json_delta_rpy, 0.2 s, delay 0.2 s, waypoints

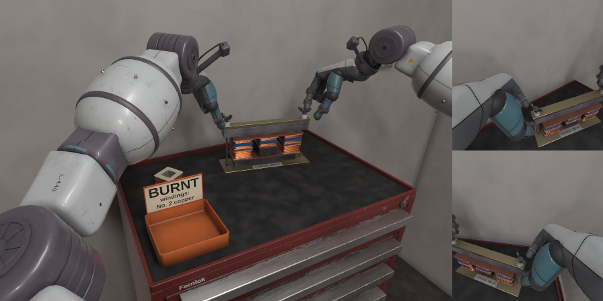R 997 -166 156, 2 42 -91, 100 -1 2, 23, tips 21 28 153, 23 88 154, 9 55 93. L 1002 116 156, 3 -42 -91, -100 1 -3, 23, tips 21 -28 153, 22 -88 155, 8 -54 93. Camera 235 292 455, 86 -23 -45, -25 -97 0

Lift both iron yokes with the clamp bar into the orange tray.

{"right": {"position": {"x": 3.5, "y": 2.6, "z": -4.6}, "rotation": {"roll": -0.6, "pitch": -0.4, "yaw": -0.1}, "thumb": {"thumb_x": 0.2, "thumb_y": -0.3, "thumb_z": 0.0}, "index": {"index_x": -0.3, "index_y": -0.2, "index_z": 0.2}, "middle": {"middle_x": 0.6, "middle_y": 0.0, "middle_z": -0.1}}, "left": {"position": {"x": 3.5, "y": -2.4, "z": -5.7}, "rotation": {"roll": 0.7, "pitch": -0.2, "yaw": 0.2}, "grip": 0.19, "thumb": {"thumb_x": 0.2, "thumb_y": -0.5, "thumb_z": 0.0}, "index": {"index_x": -0.3, "index_y": -0.5, "index_z": -0.3}, "middle": {"middle_x": -0.2, "middle_y": -0.2, "middle_z": 0.6}}}
